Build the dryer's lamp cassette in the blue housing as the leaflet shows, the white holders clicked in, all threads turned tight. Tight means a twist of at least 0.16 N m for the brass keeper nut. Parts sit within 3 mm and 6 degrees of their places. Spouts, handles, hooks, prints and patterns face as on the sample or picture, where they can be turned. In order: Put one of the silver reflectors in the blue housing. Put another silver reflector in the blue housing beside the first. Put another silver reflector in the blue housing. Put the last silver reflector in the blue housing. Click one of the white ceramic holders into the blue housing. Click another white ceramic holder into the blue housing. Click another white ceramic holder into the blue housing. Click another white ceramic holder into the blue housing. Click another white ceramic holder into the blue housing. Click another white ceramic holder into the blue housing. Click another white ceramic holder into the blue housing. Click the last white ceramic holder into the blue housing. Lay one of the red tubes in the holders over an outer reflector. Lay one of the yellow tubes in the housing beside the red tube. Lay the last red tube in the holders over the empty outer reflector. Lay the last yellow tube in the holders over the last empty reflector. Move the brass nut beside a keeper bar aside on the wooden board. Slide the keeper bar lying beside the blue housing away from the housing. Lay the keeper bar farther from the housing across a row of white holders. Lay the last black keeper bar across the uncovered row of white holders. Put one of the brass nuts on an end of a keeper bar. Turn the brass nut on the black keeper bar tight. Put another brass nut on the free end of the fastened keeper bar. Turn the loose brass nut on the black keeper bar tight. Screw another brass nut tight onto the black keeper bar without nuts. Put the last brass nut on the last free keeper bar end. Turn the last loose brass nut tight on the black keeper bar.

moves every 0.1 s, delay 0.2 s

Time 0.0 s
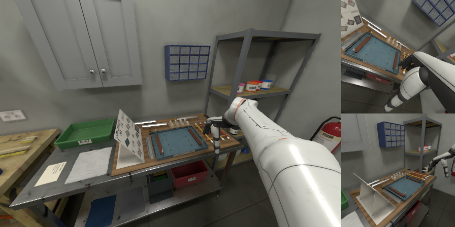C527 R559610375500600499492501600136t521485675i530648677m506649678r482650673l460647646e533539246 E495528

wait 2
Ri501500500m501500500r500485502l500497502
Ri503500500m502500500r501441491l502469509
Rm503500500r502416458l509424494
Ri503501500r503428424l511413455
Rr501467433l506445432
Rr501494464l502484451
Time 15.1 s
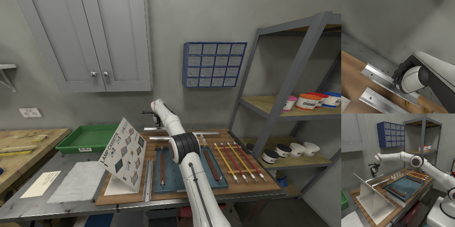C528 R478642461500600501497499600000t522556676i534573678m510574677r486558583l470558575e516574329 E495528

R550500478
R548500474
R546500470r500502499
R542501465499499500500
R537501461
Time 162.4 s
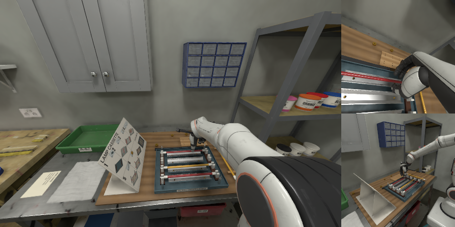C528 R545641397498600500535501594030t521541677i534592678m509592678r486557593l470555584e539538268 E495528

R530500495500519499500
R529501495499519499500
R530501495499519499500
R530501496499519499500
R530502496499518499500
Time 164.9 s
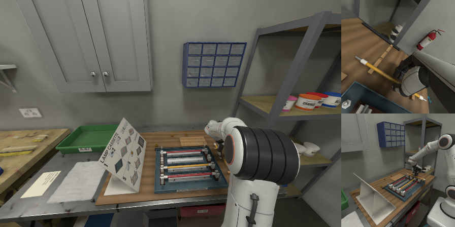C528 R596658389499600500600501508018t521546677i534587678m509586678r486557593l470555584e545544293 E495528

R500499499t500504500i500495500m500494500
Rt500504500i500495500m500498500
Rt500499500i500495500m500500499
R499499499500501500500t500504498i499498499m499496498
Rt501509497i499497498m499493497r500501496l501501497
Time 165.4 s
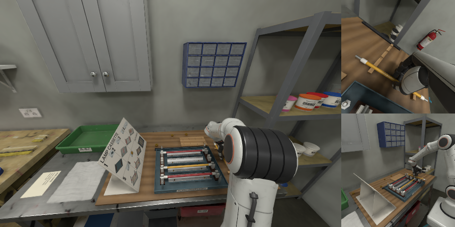C528 R596659389499600500600501508009t521550677i534580679m509581679r486557593l470555584e545544293 E495528

Rt501514496i498495497m499492497r500500496l501501496
Rt501512497r500500496
Rr500500496l501501496
R500497499m500492497r500500496
R500487499500501500500i499494498r500501496l501501497
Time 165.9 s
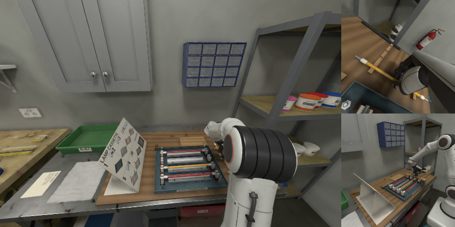C528 R596659389499600500600501507006t521552676i533580678m509580678r486557589l470556580e545544293 E495528

R498473499501503500500r500501496l500501497
R492461499501508500500
R486456498500512500500r499501496l500501497
R479462497499515500500
R475474497499517500500r499501497l500501497
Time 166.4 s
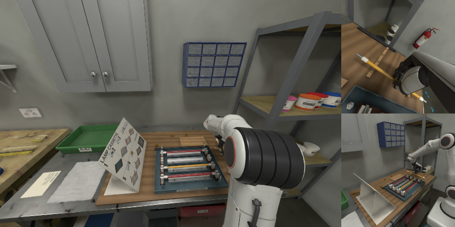C528 R593647389500600501600500498006t521552676i533580678m509579678r486558583l470558576e544543290 E495528

R472484497499518501500
R472490497499518501500m499494497r500502498
R472495497499518501500
R472498497499518501500
R472500496499518501500
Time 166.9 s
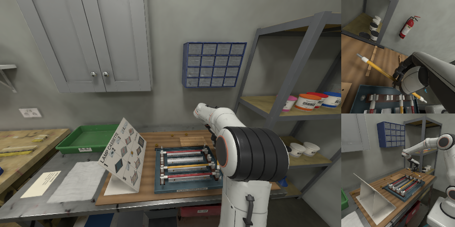C528 R579635388500600501594500467006t521552676i533580678m509579678r486560580l469559572e540544293 E495528

R473502496499518501500
R473504497499518501500
R473505497499518501500
R472505496500518501500
R473506496500518501500
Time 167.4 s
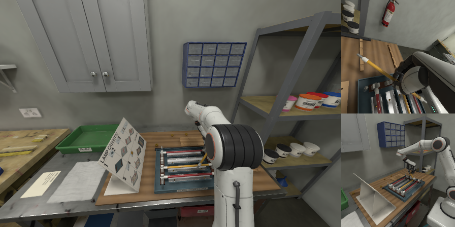C528 R564636386500600500578500437006t521552676i533580678m509579678r486560579l469559572e538548301 E495528

R472506496499518501500
R472507497499518501500
R473506496500518501500
R474506496500518501500
R473506496500518501500
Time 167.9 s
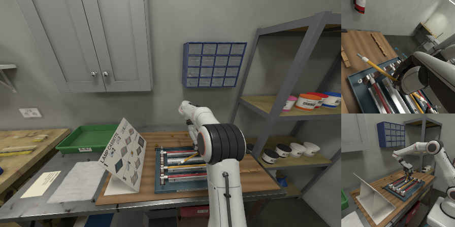C528 R549639385501600500552500415006t521552676i533580678m509579678r486560579l469559572e535552309 E495528

R473507496500518501500
R473507496500518501500
R474508497500518502500
R479510498500514502500t499511496i499495498
R485511497500510501500
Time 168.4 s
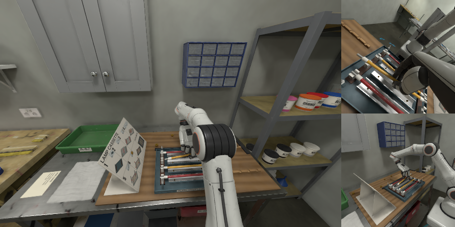C528 R534643383501600500520500402006t521552676i533580678m509579678r486560579l469559572e533556314 E495528

R492508498500506501500
R498502499
hold
hold
hold
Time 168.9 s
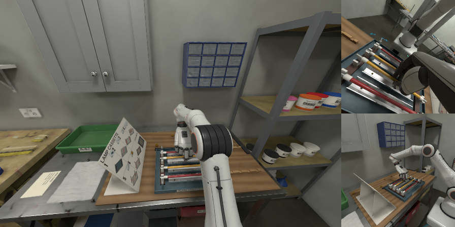C528 R528647383500600500507500400006t521552676i533580677m509579678r486560579l469559572e532558316 E495528

hold
R501499498
hold
R501499499
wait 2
R502502500500499502500
R503505500499498503500
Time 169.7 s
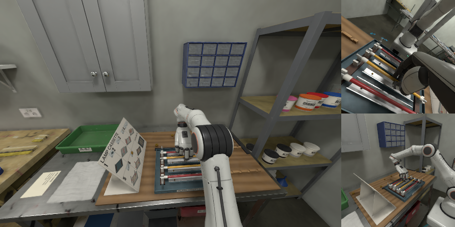C528 R529647383500600500507500400006t521552676i533580677m509579678r486560579l469559572e532557316 E495528

R502509500499498502500
R500510500
R500507499
hold
hold
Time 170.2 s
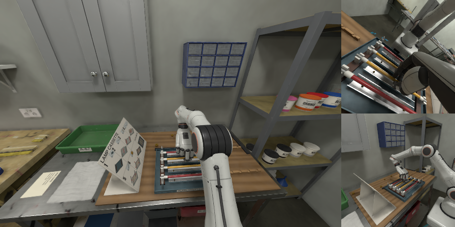C528 R529651383497600499509499400006t521552676i533580677m509579678r486560579l469559572e532559318 E495528

hold
Rt500506499i500498500m500497499
R501499499t500499500i500499500m500499500
Ri500501500m500501500
Rt500499500i500502500m500502500
Rt500499500i500503500m500503500
Rt500498500i500503500m500503500
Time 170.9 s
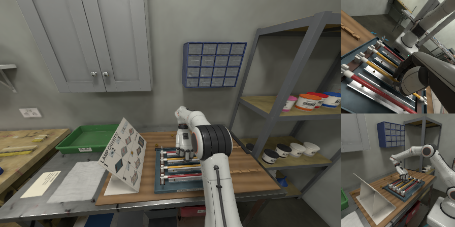C528 R529651383497600499509499400010t521550676i533581678m509580678r486560579l469559572e532559317 E495528

Rt500494500i500505500m500507500r500500504l500498504
Ri500505500r500498505
Rt501497500r500497510l501498508
Rl501499506
Rr500500505
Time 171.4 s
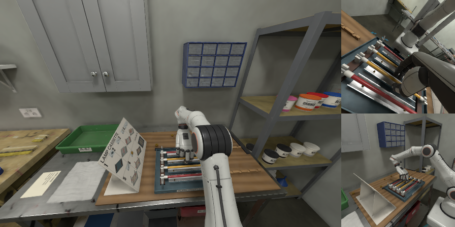C528 R529651383497600499509499400022t521544676i533587678m509588678r486559584l469557576e532559317 E495528

R500493500501499500500t500495500i500506500m500505499r500500503l500500502
R498482501501497500500m500506499r500500503l500500502
R495477503500493500500t500495500l500500502
R491482508500487500500i500502500r500500502l501500502
R488490511500483500500
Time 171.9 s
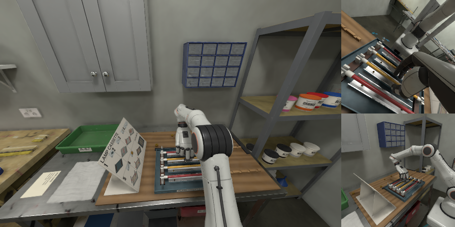C528 R528646384497600500513500401031t521540676i533593678m509593678r486557592l469556582e532558316 E495528

R486495512500482499500l501499501
R486497512500481499500
R487498512500482499500
R487498512500483499500
R487498512501482500500
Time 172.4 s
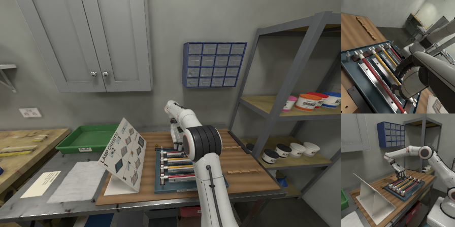C528 R521642391498600498547499412034t521539676i534594678m509594678r486557594l470555584e525562319 E495528

R487499512501482500500
R487499512501482500500
R487500512501482500500
R487500512501482500500
R487500512501482499500
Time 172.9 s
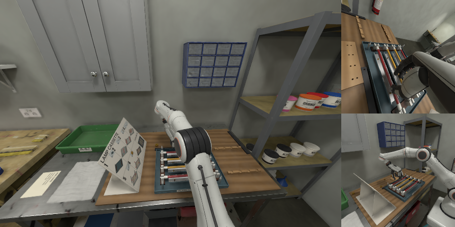C528 R514642397498600498572499431034t521539676i534594678m509594678r486557594l470555584e519564320 E495528

R487500512502483500500
R487499512502482500500
R488499512501482500500
R487500512501482500500
R487500512501483500500
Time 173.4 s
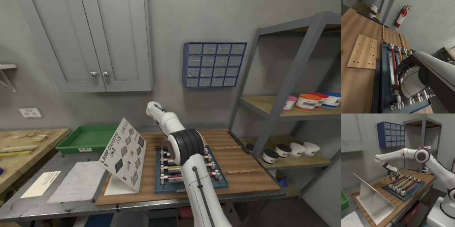C528 R507642405500600498591499459034t521539676i534594678m509594678r486557594l470555584e514565320 E495528

R487500512501483501500
R487500512502482501500
R488500512502482500500
R488499512501482500500
R488499512501482501500
